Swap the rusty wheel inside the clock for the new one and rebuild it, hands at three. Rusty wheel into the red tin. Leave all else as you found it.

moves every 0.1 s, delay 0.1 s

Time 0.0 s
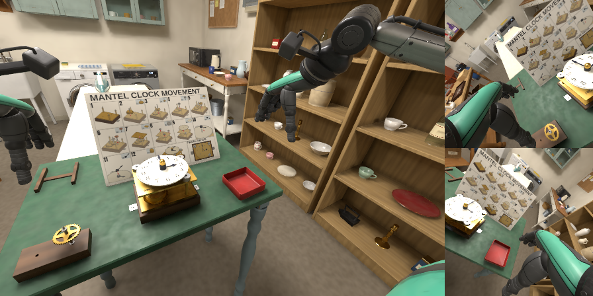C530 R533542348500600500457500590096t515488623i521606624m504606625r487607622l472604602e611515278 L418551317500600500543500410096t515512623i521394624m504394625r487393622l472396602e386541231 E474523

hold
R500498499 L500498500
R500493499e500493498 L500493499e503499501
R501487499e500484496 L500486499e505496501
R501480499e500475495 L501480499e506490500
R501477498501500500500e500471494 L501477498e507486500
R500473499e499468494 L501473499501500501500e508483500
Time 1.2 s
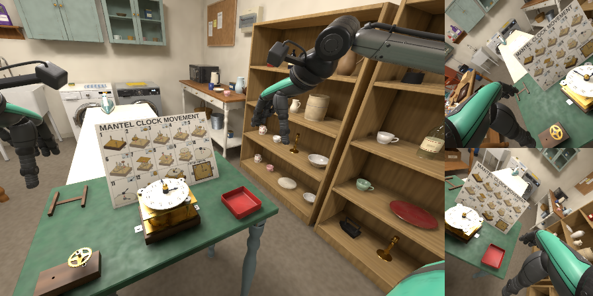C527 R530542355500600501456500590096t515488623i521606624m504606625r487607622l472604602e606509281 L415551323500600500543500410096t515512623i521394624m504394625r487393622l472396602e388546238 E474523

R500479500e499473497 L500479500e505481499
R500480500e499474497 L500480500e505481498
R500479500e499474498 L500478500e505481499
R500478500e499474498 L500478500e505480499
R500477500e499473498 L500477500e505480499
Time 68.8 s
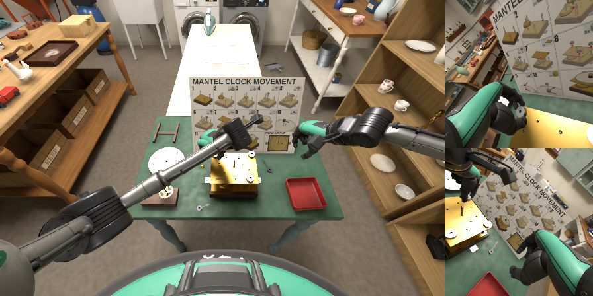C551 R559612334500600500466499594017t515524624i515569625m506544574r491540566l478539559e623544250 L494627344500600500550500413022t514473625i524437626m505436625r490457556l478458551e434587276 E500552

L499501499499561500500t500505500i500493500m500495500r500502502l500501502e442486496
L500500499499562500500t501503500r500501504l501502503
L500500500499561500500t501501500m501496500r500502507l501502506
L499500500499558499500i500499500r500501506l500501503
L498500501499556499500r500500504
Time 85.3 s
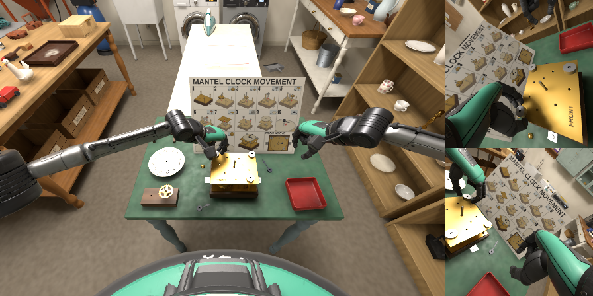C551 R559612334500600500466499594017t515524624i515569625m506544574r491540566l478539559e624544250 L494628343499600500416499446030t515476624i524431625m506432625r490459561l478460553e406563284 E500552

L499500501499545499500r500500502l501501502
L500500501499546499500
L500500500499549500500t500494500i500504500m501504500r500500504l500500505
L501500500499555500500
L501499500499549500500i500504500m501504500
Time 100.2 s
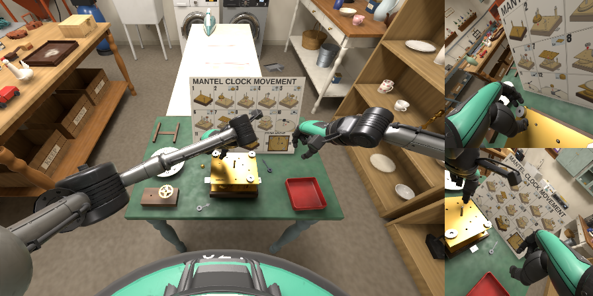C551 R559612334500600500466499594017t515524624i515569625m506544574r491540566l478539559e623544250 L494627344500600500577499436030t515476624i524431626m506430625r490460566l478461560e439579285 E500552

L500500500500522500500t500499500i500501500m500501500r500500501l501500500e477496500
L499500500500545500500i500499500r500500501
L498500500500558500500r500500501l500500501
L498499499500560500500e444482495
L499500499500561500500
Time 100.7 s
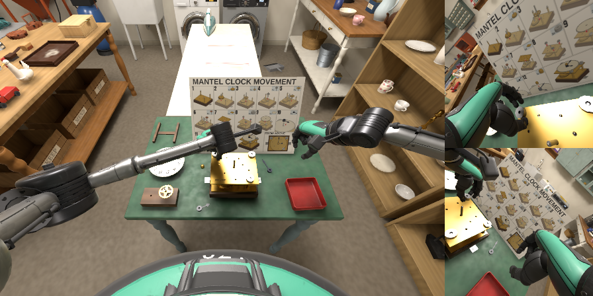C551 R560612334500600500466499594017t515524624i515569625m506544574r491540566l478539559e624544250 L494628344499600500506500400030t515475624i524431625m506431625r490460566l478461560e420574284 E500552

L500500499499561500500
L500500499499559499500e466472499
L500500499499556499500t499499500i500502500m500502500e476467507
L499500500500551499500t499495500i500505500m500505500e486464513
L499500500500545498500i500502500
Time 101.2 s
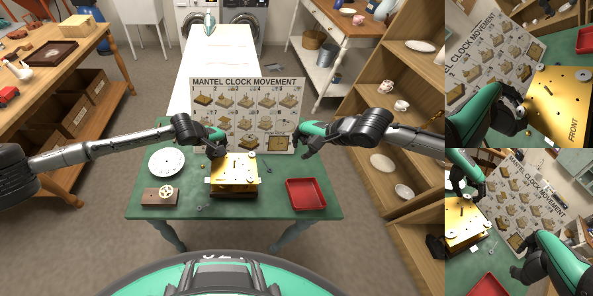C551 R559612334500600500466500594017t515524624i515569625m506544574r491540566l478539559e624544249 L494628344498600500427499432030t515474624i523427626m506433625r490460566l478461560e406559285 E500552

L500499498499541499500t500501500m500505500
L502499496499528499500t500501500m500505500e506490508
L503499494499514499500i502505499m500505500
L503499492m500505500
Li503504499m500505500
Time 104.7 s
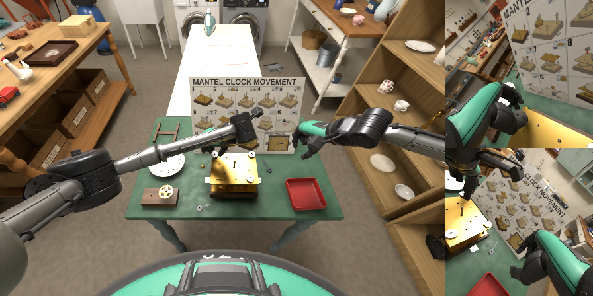C551 R559612334500600500466499594017t515524624i515569625m506544574r491540566l478539559e623544249 L494625344500600500577500436020t518470624i523431625m506440628r490457557l478458551e437573289 E500552

hold
hold
L499492499500501499500
L497486497500505499500t500494499r500500501
L489488489500518500500
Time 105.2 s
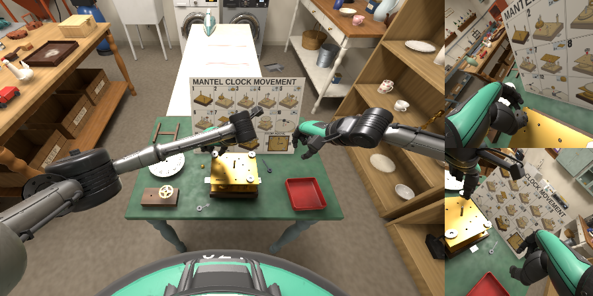C551 R559612334500600500466499594017t515524624i515569625m506544574r491540566l478539559e623544250 L494622343501600500575499434020t517470624i523431625m507440627r490458557l478459552e435572289 E500552

L481498480500532501500
L475511474500541500500t500493498m499506498e435492483
L474521473499543500500t500491497i500500499r500500499
L474534473499543500500t500489496i500501499m499507497r500499498l500499499
L476543474499542500500t500489497
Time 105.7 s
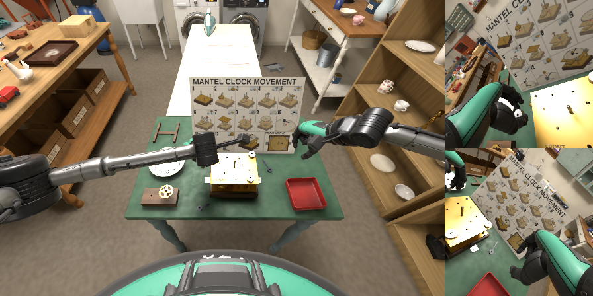C551 R560612334500600500466499594017t515524624i515569625m506544574r491540566l478539559e624544250 L483629332500600500519500402018t519468623i523432625m506439628r490458557l478459552e407569280 E500552

L479544477500538500500t500489497i500502500m500509496
L482539482500532499500t499488497i500503500m500511496e471489479
L489531488500519499500t498489497i500502500e486495489
L494525495t498489496i500502499m500513495
L499519499500501500500
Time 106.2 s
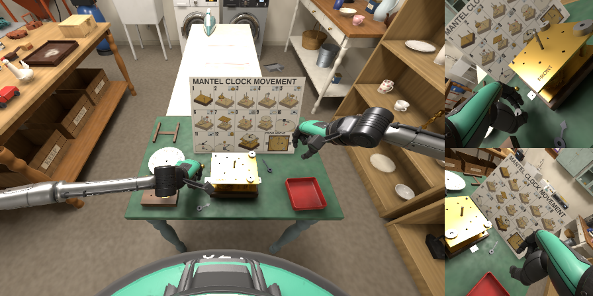C551 R559611334500600500466499594017t515524624i515569625m506544574r491540566l478539559e624544250 L476647324500600500475500403014t520466623i523435624m507438629r490457556l478458551e395566271 E500552

L500514500t497494498i500499500m499511496
L500507501t496497499i501496501m499509496
L500503500
Lt496498500i500498501m499510496r500500501l501500501
Lt498500500i500501500m500505498
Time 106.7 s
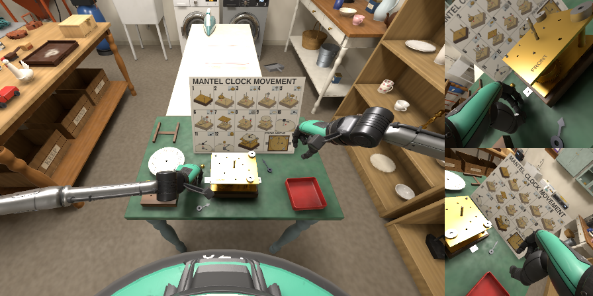C551 R559611334500600500466499594017t515524624i515569625m506544574r491540566l478539559e624544250 L475651324500600500474500403009t517463622i524431625m506447625r490457557l478458551e396568271 E500552

Lt499501501i500501500m500503499
Ll500501501
Lt500499500i500501500m500502500r500501500
Lt499500500m500499500r500501501
Lt500506501i500498501m500490502r500501502l500500502
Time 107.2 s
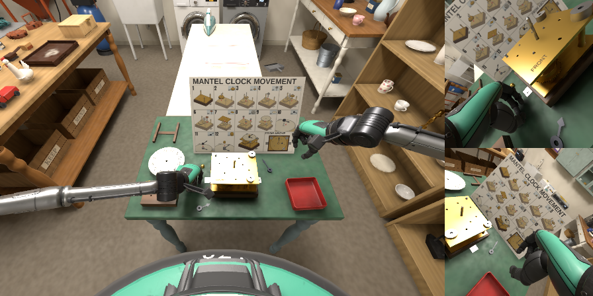C551 R559611334500600500466499594017t515524624i515569625m506544574r491540566l478539559e623544250 L475651324500600500474500403007t516464623i523433625m506451624r490458558l478459553e396568271 E500552

Lt500513502i500496501m500480502r500502506l501501506
Lt500514501i500495500m500480501r500501504
Li500497500l500501504
Lr500500502l500500502
Lm500498500
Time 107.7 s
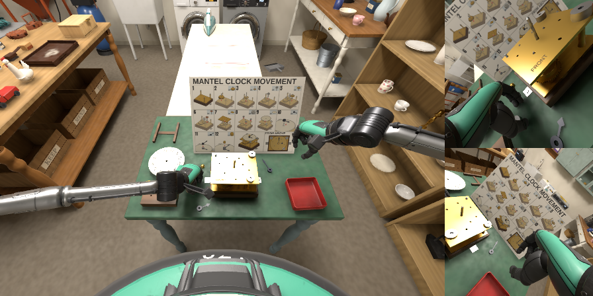C551 R559611334500600500466499594017t515524624i515569625m506544574r491540566l478539559e624544250 L475651324500600500474500403035t515478624i523428625m506429625r490459563l478461559e396568271 E500552

Lr500500502l500500501
L500494500r500500502
L500483500
L500476500
L500476500
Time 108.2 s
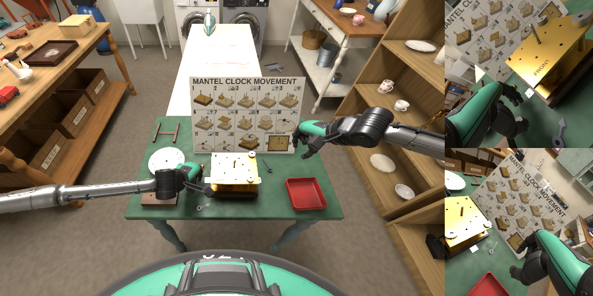C551 R559611334500600500466499594017t515524624i515569625m506544574r491540566l478539559e624544250 L475644324500600500474500403036t515479624i523428625m506428625r490460566l478461560e394566271 E500552

L500482500
L500491500
hold
hold
hold
L500499500
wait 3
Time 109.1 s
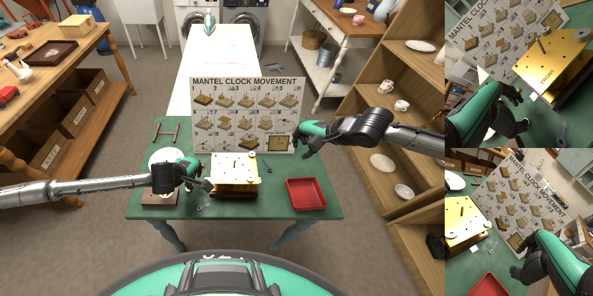C551 R559611334500600500466499594017t515524624i515569625m506544574r491540566l478539559e624544250 L475641324500600500474500403036t515479624i523428625m506428625r490460566l478460560e393564271 E500552

Rt500499501i500502501m500500501
Rt500491502i501508501m500499510
Rt500480502i503522502m499512533
Rt500470500i505525501m498542548
Rt501475498i507526498m500555540
Rt500482497i506516497m501545519
Rm502524502
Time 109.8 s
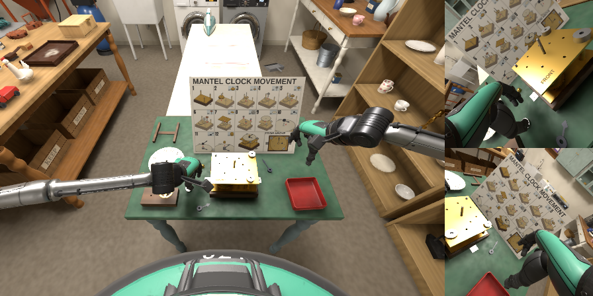C551 R559611334500600500466499594091t515492624i522602625m505593626r491540566l478539559e624544250 L475641324500600500474500403036t515479624i523428625m506428625r490460566l478461560e393564271 E500552

Rm501513499
hold
R494501501500507500500t500505501i500494501m500493500 L493495502
R484503504500520500500t500511501i500488501m500488500 L481486505e486483495
R473504507500531500500t500515501i500488500m500488500 L468475509
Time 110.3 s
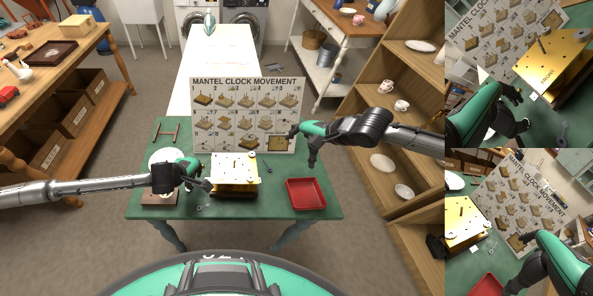C551 R557612335500600500477500597089t515493624i523599626m506597625r491540566l478539559e622546252 L472638325500600500474500403036t515479624i523428625m506428625r490460566l478461560e390561270 E500552

R467504509500538500500t500513500i500490500m500489500 L457468511
R465505510500540500500t500512500i500489500m500488500 L452465512
R466505509500541500500t500513500i500488500m500488500e455538544 L450463513
R466505509500541500500t500513500i500489500m500488500e448534543 L452463513
R466505509500541499500t500511500i500489500m500489500e441531540 L455465512
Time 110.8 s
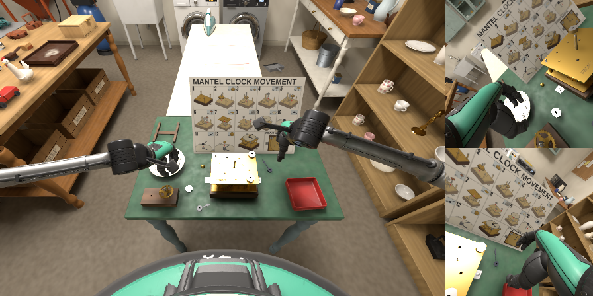C551 R541615340499600500544500590051t515514624i523580625m506579625r491540566l478539559e604565272 L449621331500600500474500403036t515479624i523428625m506428625r490460566l478460560e378545258 E500552

R466506509500541499500t500508500i500495500m500495500e435527535 L463470510
R466506509500541499500t500502500i500495500m500496500e433521530 L473480507
R471508507499534500500t500502500i500496500 L484489505
R480511505499522500500i500497500m500497500 L493495502
R491511502500511500500t500508499i500495499m500495499r500501498l501500499
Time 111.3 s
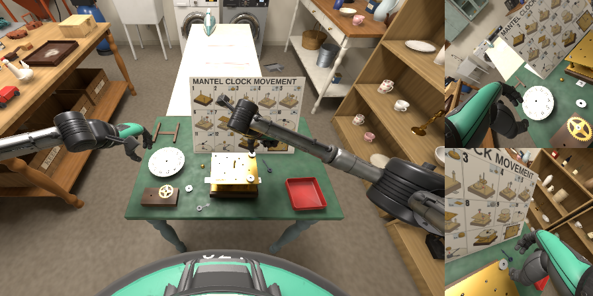C551 R526619344499600500587501549036t515521624i523572626m506572625r491540566l478539559e576575284 L437612334500600500474500403036t515479624i523428625m506428625r490460566l478460560e374539251 E500552

Rt500502500i500499500m500499500r499500500l501500500
Rm500501500
R501500500500500500500t500497500i500502500r500500501l500500501
hold
R499500500t500499500
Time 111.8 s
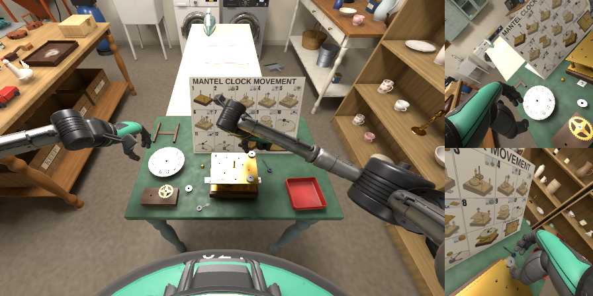C551 R525620344499600501589500546033t515523624i523571625m506571625r490540566l479539559e573575284 L437612334500600500474500403036t515479624i523428625m506428625r490460566l478460560e374539251 E500552

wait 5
L500500500
hold
hold
hold
hold
R501508500
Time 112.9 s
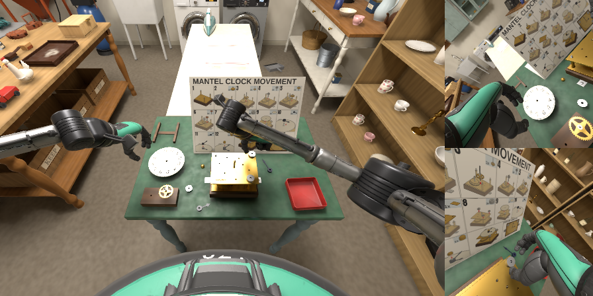C551 R525620344499600500589500546034t515522624i523571625m506571625r490540566l479539560e573575284 L437612334500600500474500403036t515479624i523428625m506428625r490460566l478460560e374539251 E500552

R501516500
R501519499
R500515499
R500509500
hold
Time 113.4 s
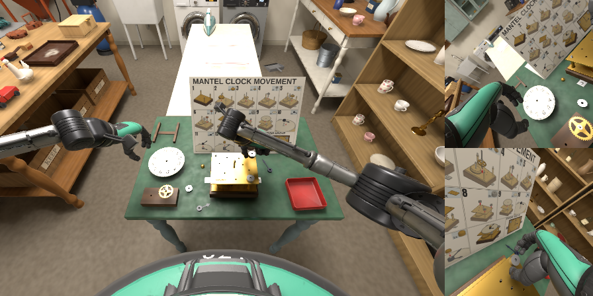C551 R526628344499600500589500546034t515522624i523571625m506571625r490540566l479539560e573577282 L437612334500600500474500403036t515479624i523428625m506428625r490460566l478460560e374539251 E500552

hold
Rt500503500i500498500m500497500
Rt500505500i500496500m500495500
Rt500505500m500495500
Rt500504500i500496500m500495500
Rt500504500i500496500m500495500
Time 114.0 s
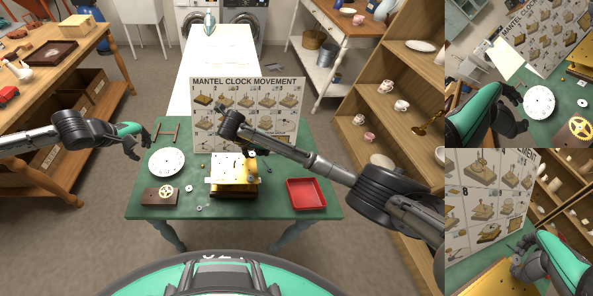C551 R526628344499600500589500546025t515527624i523567625m506566625r490540566l479539560e573577282 L437612334500600500474500403036t515479624i523428625m506428625r490460566l478460560e374539251 E500552

Rt500499500i500496500m500495500
Ri500496500m500495500
Ri500496501m500499500
Ri500496500
R499500499i500495500m500501499
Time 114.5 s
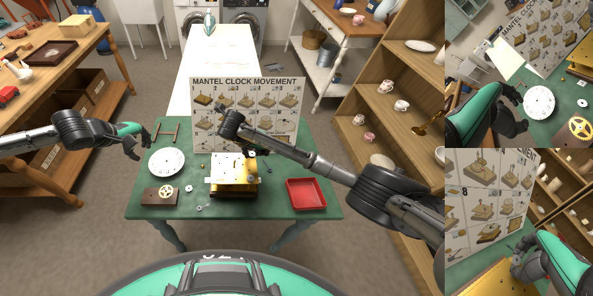C551 R526628344499600501589500546022t515525624i524562626m506562626r490540566l479539560e573577282 L437612334500600500474500403036t515479624i523428625m506428625r490460566l478460560e374539251 E500552

Rt500502499i500498499m500498499
Rt500508499i500496499m500495499r500500499l500500499
Rt501513497i499493498m500493498r500500497l500500497
Rt501515496i498491497m500492497l501500497
Rt501509498i499494498m500494498r500500497
Rr500500497l501501497
Rt500509498i499493498
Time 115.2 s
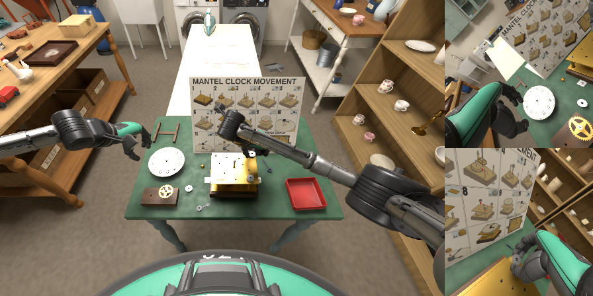C551 R525628344499600501589500546018t516528624i524561626m506561626r490540563l479539557e573577282 L437612334500600500474500403036t515479624i523428625m506428625r490460566l478460560e374539251 E500552

Rt500511497m500493497r500500497
Rt500512497i498492498r500500497l500500498
Rt500513496i498492497m499492496l500500498
R500500500500489500500r499501497l500500498
R500500500500468499500l500501498e529490496
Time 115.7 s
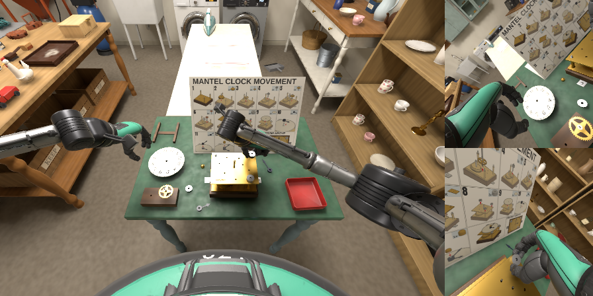C551 R525628344499600500588500547018t515528624i524561626m506561625r491540558l479540553e574577282 L437612334500600500474500403036t515479624i523428625m506428625r490460566l478460560e374539251 E500552

R500499500501451499500t500510498i499493498m500494498
R500499500501445500500t500508498i499494498m501495498r500501499
R500499500500445500500t500510498r500502499l500501499
R500499499500445500500t500512497i499493498m500494497e544475486
R500500499500444500500t501513497i499492498m499493497
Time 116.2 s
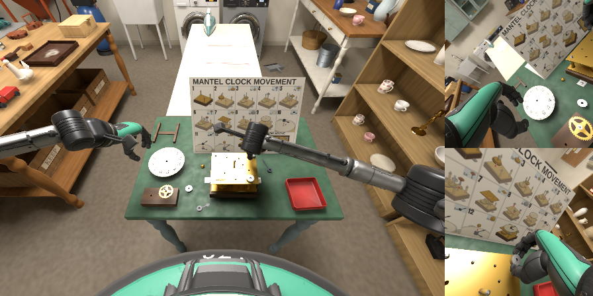C551 R525628344500600500524500597018t515528624i524561625m507561625r490542556l478541551e596568277 L437612334500600500474500403036t515479624i523428625m506428625r490460566l478460560e374539251 E500552

R500500499500444500500
R500500499500447501500
R500500499500453501500t500512497e514471504
R501500499500457501500
R501500500500460501500
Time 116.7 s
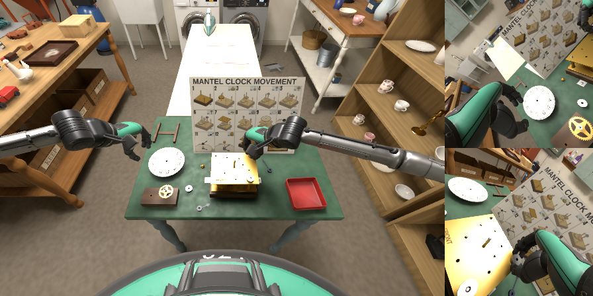C551 R525628343501600500438500579017t515529624i524560626m505562625r490543556l478542551e605555276 L437612334500600500474500403036t515479624i523428625m506428625r490460566l478460560e374539251 E500552

R501500500500462501500
R501499500500462500500
R501500501500458500500
R501500501500454500500
R500499501500450501500
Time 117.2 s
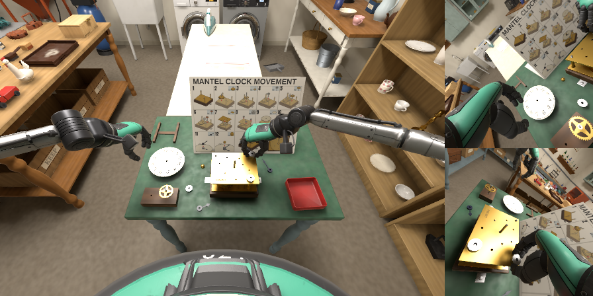C551 R525628344500600501402500520017t515529624i525560626m505561625r490543556l478542551e600554282 L437612334500600500474500403036t515479624i523428625m506428625r490460566l478460560e374539251 E500552

R500499500500447500500
R500499500500458500500t500506499i499496499m500496499e466501523
R500499501499477500500t499500500i500501500m500501500
R500499501499508499500t500499500
R501500500500538499500t499499500i500502500m500502500
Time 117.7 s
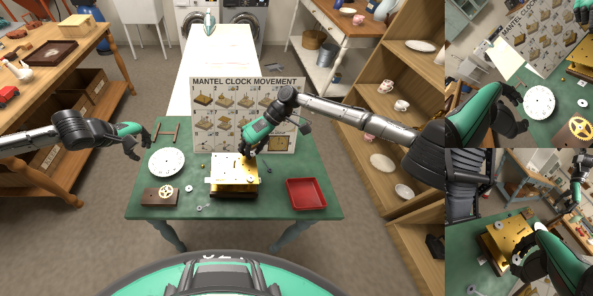C551 R525628343499600500409499458019t516527625i525562626m505562625r490543556l478542551e589556289 L437612334500600500474500403036t515479624i523428625m506428625r490460566l478460560e374539251 E500552

R501500499500552500500t500499500i500502500m500503500
R501499499500550501500t500497500i500503500m500504500e533490478
R500499500500545501500i499507500m500506500r500498503l500499501
R500500500500542501500t500498500r500498506l500498505
R499501500500540501500i499504499m501503500r500499505l500498504e512504486
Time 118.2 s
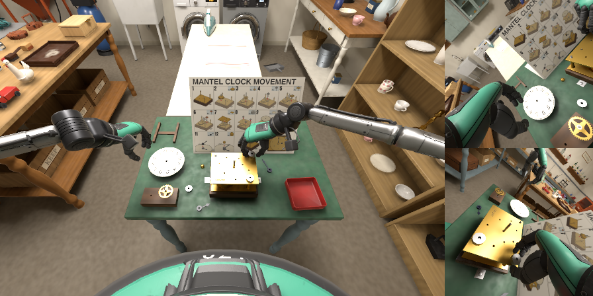C551 R526628344500600500410500543029t515524624i524569626m505568625r490541559l478541552e604552279 L437612334500600500474500403036t515479624i523428625m506428625r490460566l478460560e374539251 E500552

R499500500500539501500r500500503l501499506e507520482
R499500499500542500500r500500502e500535479
R501499500500549500500r500500502l501500504e490547477
R501499501500556500500r500500502l500500502
R502500502500561500500r500500502
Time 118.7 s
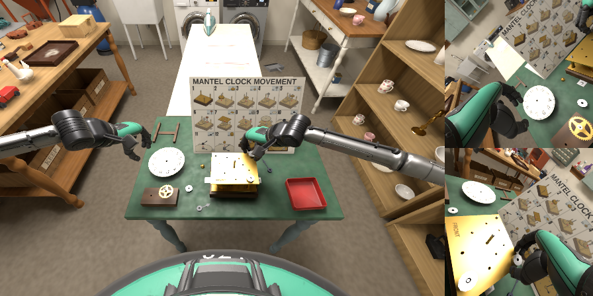C551 R525628343499600500457500590031t515524624i524570625m506569625r490541563l479539558e602568270 L437612334500600500474500403036t515479624i523428625m506428625r490460566l478460560e374539251 E500552

R501500502500564499500r500500502
R500501501500565499500
R500500500499565499500t500504500i500498500m500497500r500499502
R500500499499565499500t500506500i500496500m500495500
R500500498498559499500m500495500e441512515
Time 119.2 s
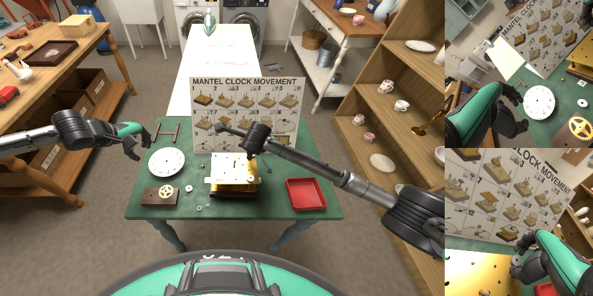C551 R525628344498600501561500579028t515525625i524569625m506568625r490540566l478539559e578583274 L437612334500600500474500403036t515479624i523428625m506428625r490460566l478460560e374539251 E500552

R500501497499537499500t500500499i500496500m500495500
R500500498499515498500t500498500i500496500m500495500
R501501499m500499500
R500500499499495500500i500496500
R500500500499473500500i500496500
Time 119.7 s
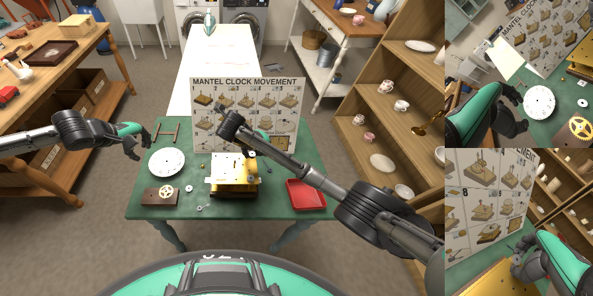C551 R525628344500600501588500548022t515526625i524563625m506563626r490540566l478539559e569584277 L437612334500600500474500403036t515479624i523428625m506428625r490460566l478460560e374539251 E500552

R500500500500451500500i500496501
R501500499500439499500t501506499i500499500m500497499r500500499e560483487
R500500498500436500500t501511498i499498499m500494498r500501498l501500498
R500500499500436500500t501516496i499495497m500492497r500500497
R500499499500437500500i499493497r500500497l501500497e545469489
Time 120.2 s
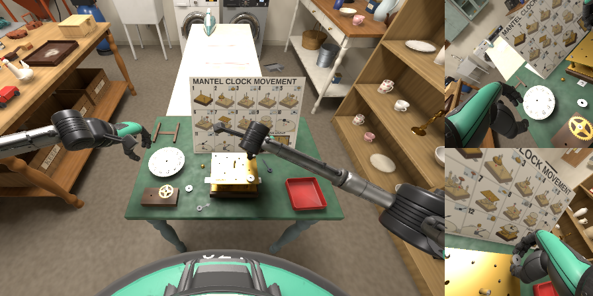C551 R525628344500600500509500600018t516529624i524562625m506562625r490540564l479539558e594576271 L437612334500600500474500403036t515479624i523428625m506428625r490460566l478460560e374539251 E500552

R500499499501441501500t500514496i499492497m499492497r500500497
R500499499500446501500r500500497l500500498e525466503
R500499499500450501500r500500497l500500498
R500499500500454501500m500492497r500500497l500501498
R500499500500456501500
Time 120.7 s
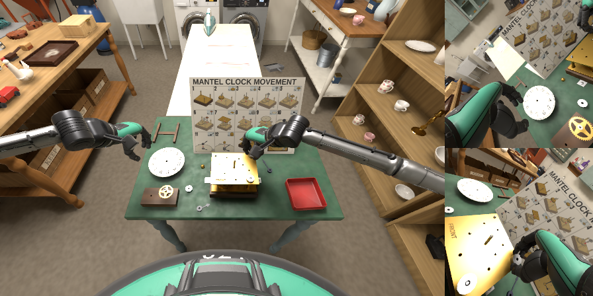C551 R525628343501600500426501567017t516530624i524561625m506562625r490540560l479540554e605562272 L437612334500600500474500403036t515479624i523428625m506428625r490460566l478460560e374539251 E500552

R500499500500455501500t499513496r500501497l500501498
R500499500500454501500
R500499501500452501500
R500499501500447500500r499501499l500501498
R500498500500444500500t500510498i499495499m500494498r500501499l500501499
